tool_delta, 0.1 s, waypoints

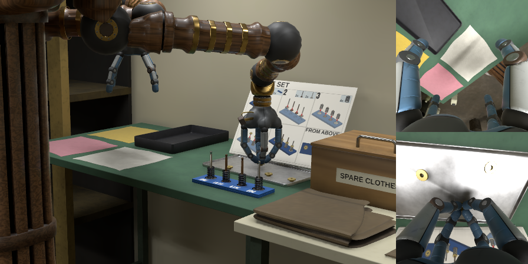R 211 505 2060, 0 100 0, -6 0 100, 8, tips 0 -14 176, 15 -1 176, 0 14 176, -15 -1 176. L -228 283 2237, 0 100 0, 75 0 -66, 195, tips 0 110 179, 110 0 179, 0 -110 179, -110 0 179. Base. Camera 1377, 0 20 98, 100 0 0

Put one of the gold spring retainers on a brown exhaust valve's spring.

R500499498500500499497t500500499i497501498m500498499r504500498 L500500500500500500500 B499500499
